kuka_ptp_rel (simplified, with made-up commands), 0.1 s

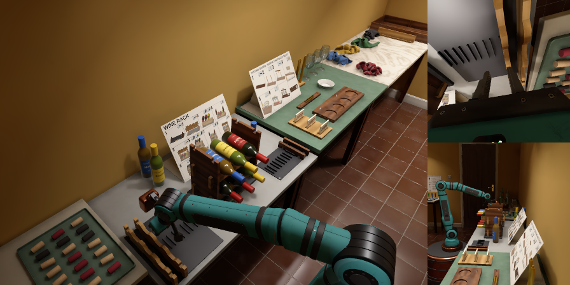R joints -20 -14 122 -7 52 19, 551 157 118, 34 2 -94, -9 100 -1, 36. Base. Camera -64 462 1085, 57 -52 -64, -66 -75 1

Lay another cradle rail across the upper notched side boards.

PTP_REL {A1 -0.27, A2 0.12, A3 0.17, A4 -0.15, A5 -0.25, A6 0.38}
